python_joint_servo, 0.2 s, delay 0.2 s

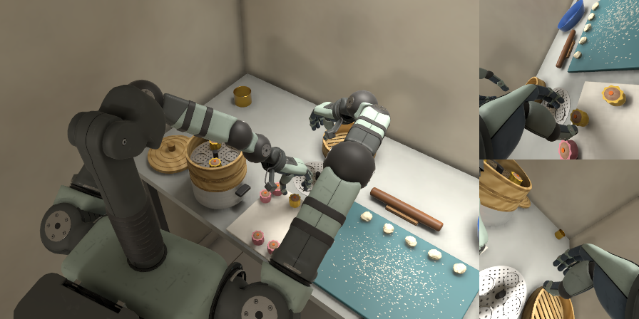R joints 120 10 11 55 -34 -39 -37, 662 -100 159, 6 12 -99, 50 86 13, 30, tips 12 18 104, 18 60 105, 3 61 105, -11 61 102. L joints 121 1 51 93 27 0 -35, 516 -87 72, -1 0 -100, -72 69 0, 44, tips 13 -11 105, 20 -67 105, 5 -68 105, -8 -34 55. Torso joints 629. Base. Camera -239 -384 1022, 60 36 -72, 45 -89 -7
right.servo_j([2.092, 0.167, 0.191, 0.959, -0.589, -0.683, -0.654])
right.gripper.move(0.030)
right.move_thumb(0.012, 0.018, 0.104)
right.move_index(0.018, 0.060, 0.105)
right.move_middle(0.003, 0.061, 0.105)
right.move_ring(-0.011, 0.061, 0.102)
left.servo_j([2.116, 0.012, 0.894, 1.631, 0.464, 0.007, -0.615])
left.gripper.move(0.044)
left.move_thumb(0.013, -0.011, 0.105)
left.move_index(0.020, -0.067, 0.105)
left.move_middle(0.005, -0.068, 0.105)
left.move_ring(-0.008, -0.034, 0.055)
torso.move(0.629)
base.move(0.000, 0.000, 0.000)

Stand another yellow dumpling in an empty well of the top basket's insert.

left.servo_j([2.094, -0.003, 0.884, 1.622, 0.461, 0.027, -0.606])
left.move_middle(0.005, -0.067, 0.105)
